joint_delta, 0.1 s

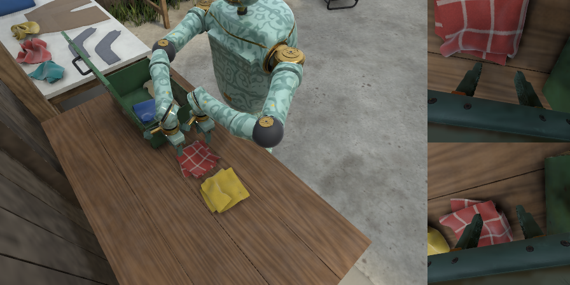R joints 100 -16 -101 50 -114 97 36, 528 117 70, 0 0 -100, 0 -100 0, 58. L joints 100 37 -102 124 112 -96 115, 398 130 61, -1 1 -100, -2 -100 -1, 56. Torso joints 257. Base. Camera 731 662 863, -35 -48 -81, -79 61 -2

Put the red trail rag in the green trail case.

R486498495493496488502500 L486491496492479510514500 B500500500
